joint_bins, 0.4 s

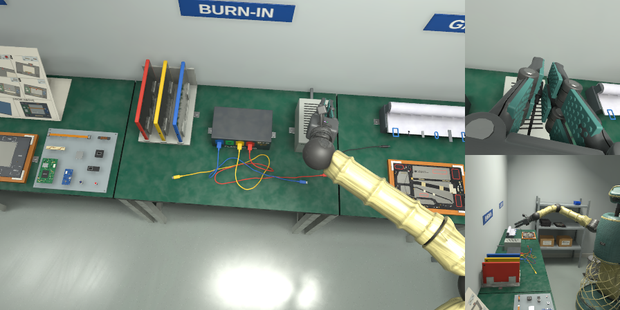R joints 136 68 43 102 43 66 84, 840 -644 282, 67 -57 -48, -64 -77 1, 9. Torso joints 553. Base. Camera 468 -171 1306, 31 -13 -94, -39 -92 0

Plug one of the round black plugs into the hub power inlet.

105 116 125 144 101 130 169 11 128 128 128 128
